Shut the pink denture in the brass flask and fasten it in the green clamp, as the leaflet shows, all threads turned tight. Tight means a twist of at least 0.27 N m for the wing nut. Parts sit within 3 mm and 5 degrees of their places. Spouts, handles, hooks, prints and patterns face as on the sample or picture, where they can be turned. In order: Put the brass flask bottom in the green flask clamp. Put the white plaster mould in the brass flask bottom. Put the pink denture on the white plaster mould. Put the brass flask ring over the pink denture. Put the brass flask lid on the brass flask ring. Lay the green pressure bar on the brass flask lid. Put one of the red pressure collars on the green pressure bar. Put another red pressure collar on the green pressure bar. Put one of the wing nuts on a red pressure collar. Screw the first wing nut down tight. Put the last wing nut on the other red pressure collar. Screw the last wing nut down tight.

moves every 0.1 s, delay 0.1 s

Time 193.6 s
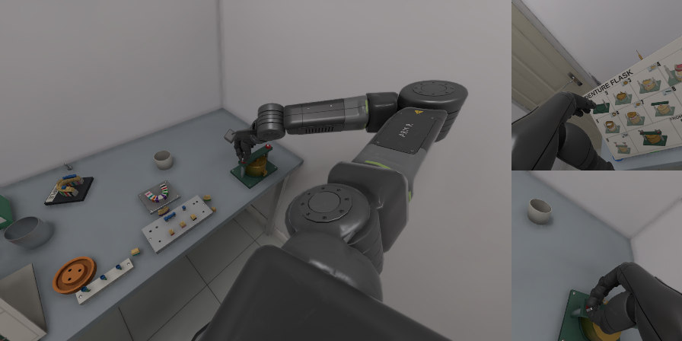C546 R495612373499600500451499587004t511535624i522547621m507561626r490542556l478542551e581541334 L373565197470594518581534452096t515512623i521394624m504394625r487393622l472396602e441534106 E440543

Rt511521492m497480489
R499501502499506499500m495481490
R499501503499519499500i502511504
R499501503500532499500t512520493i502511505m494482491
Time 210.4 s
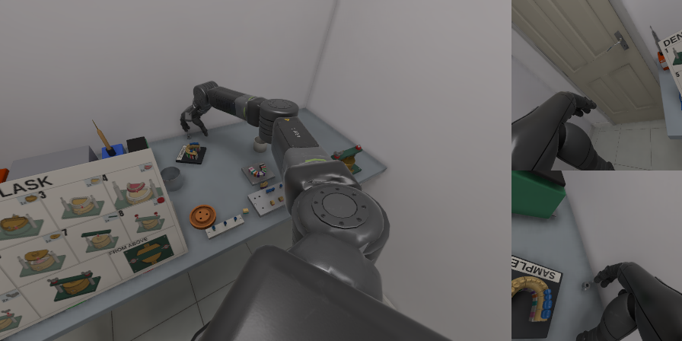C546 R444626425513598517409505541083t515498624i524595626m507596625r490540566l479539559e517566357 L373564197470594517581534452096t515512623i521394624m504394625r487393622l472396602e442534106 E440543

hold
R500500499
R501505501
R502511503
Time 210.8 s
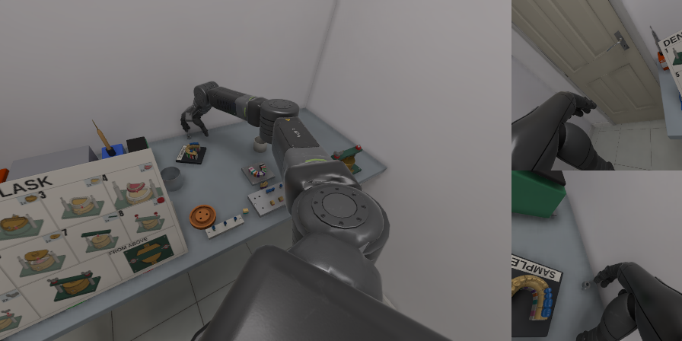C546 R444626425513598517409505541083t515498624i524595626m507596625r490540566l479539559e517566357 L373564197470594517581534452096t515512623i521394624m504394625r487393622l472396602e442534106 E440543

R502515503
R501514502
R500512501500500499500
R502510500
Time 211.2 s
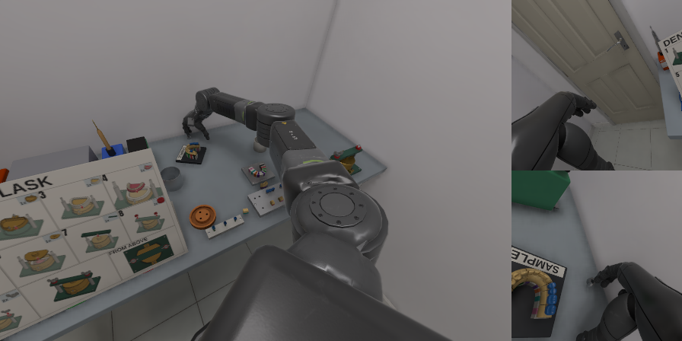C546 R445632426513598517409505541083t515498624i524595626m507596625r490540566l479539559e516569357 L373564197470594517581534452096t515512623i521394624m504394625r487393622l472396602e442534106 E440543

R506505499
R512501498
R517500498
R519500497i500498500
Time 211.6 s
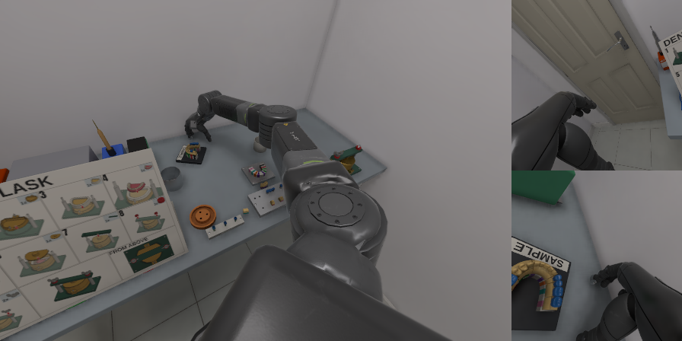C546 R448634426513598517409505541084t515498624i524598625m507596625r490540566l479539559e517570357 L373564197471594517581534452096t515512623i521394624m504394625r487393622l472396602e442534106 E440543

R518500497
R518501497i500496500
R517500498499500500500
R518500498
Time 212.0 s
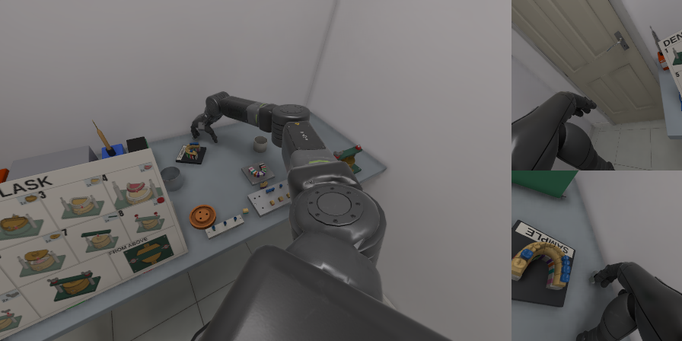C546 R455634425513598517409505541084t515498624i524598625m506596625r490540566l479539559e525569357 L373564197470594517581534452096t515512623i521394624m504394625r487393622l472396602e442534106 E440543

R517500497i500496501
R517500497
R516499497i500500501
R517498498i500501500e516492499
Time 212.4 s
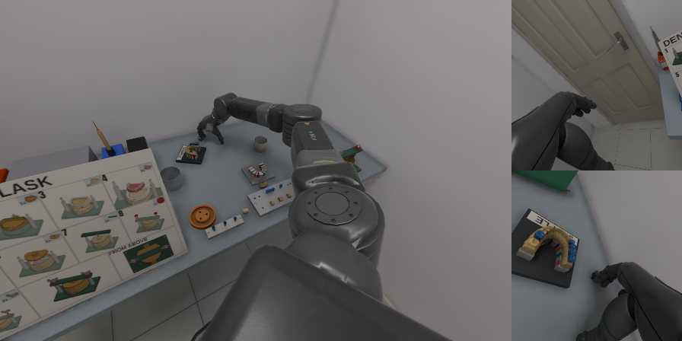C546 R462634424513598516409506541082t515498624i524594625m506596625r490540566l479539559e532568357 L373564197470594517581534452096t515512623i521394624m504394625r487393622l472396602e442534106 E440543

R516498497i500501500
R516498497
R517500497
R517499497
